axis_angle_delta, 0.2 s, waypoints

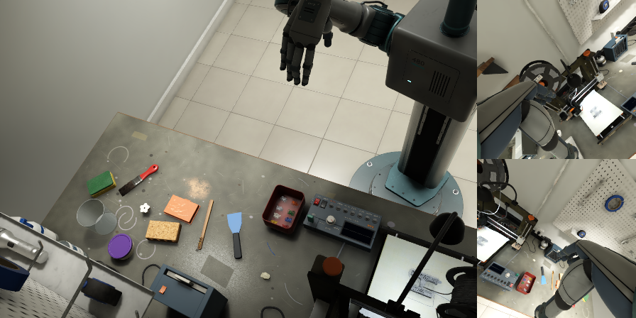R 442 -127 1394, 0 0 -100, 99 17 0, 93, tips 15 -10 122, 21 103 119, 4 105 123, -13 105 119, -28 101 98. L 398 301 1366, 0 0 -100, -99 -17 0, 93, tips 15 10 122, 21 -103 119, 4 -105 123, -13 -106 119, -28 -102 98. Camera 899 263 2063, -24 -46 -85, -66 72 -21

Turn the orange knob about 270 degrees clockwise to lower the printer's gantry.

right position: 0.0 0.0 0.0; gripper: 8.4; thumb: 0.0 0.0 0.0; index: -0.4 0.0 0.0; middle: 0.0 -3.9 -0.6; ring: 0.0 -3.6 0.1; little: 0.1 -1.9 0.7
